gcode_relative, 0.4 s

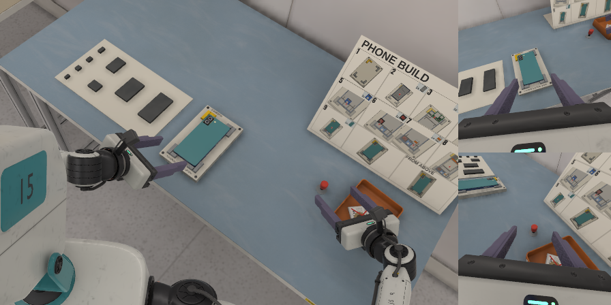R 373 -578 69, 79 27 -55, 33 -95 0, 86. L 431 -156 123, 54 -54 -64, -71 -71 -1, 80. Base. Camera -98 -254 1061, 50 -4 -86, 4 -100 8

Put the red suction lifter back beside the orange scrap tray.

T1 G91 G1 X-33.4 Y-12.0 Z28.6 A-0.1 B0.0 C0.4 S90.1
